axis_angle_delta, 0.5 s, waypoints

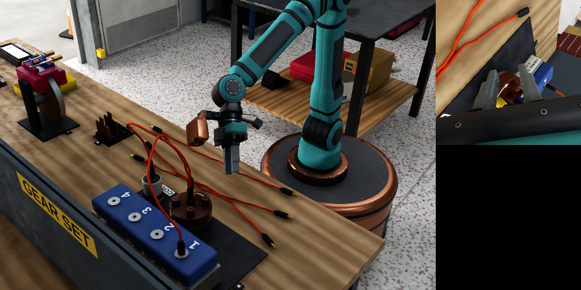R 652 409 128, 24 68 -69, -20 73 65, 31. Camera 1065 1336 929, -30 -76 -58, -93 38 -1

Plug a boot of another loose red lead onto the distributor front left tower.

position: -1.7 10.7 -3.4; rotation: -0.06 -0.57 0.82 57.0
